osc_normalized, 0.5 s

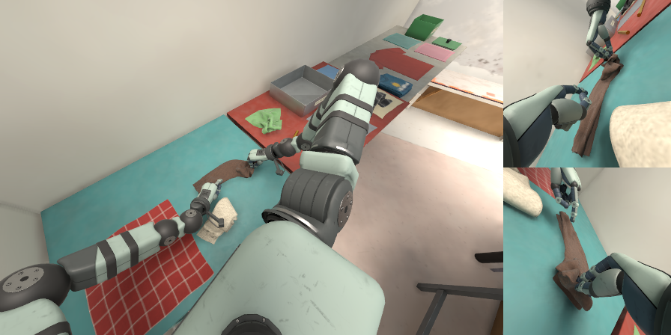R 343 -382 849, 19 8 -98, 88 43 21, 0, tips 12 33 106, 18 42 105, 4 42 106, -10 38 102. L 382 -186 848, 18 -31 -93, -43 83 -36, 0, tips 27 -66 79, 24 -92 102, 5 -34 53, -8 -32 49. Base. Head -52 58. Camera 96 -57 1491, 32 -42 -85, -79 -62 0

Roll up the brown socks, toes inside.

[0.012, 0.002, 0.018, -0.033, 0.064, -0.001, 1.00, 0.000, 0.000, 0.000, 0.000, 0.000, 0.000, 0.000, 0.000, 0.000, 0.000, 0.000, 0.000, 0.000, 0.000, 0.000, 0.000, 0.000, 0.000, 1.00, 0.000, 0.000, 0.000, 0.000, 0.000, 0.000, 0.000, 0.000, 0.000, 0.000, 0.000, 0.000, 0.000, 0.000, 0.000, 0.000, 0.000]
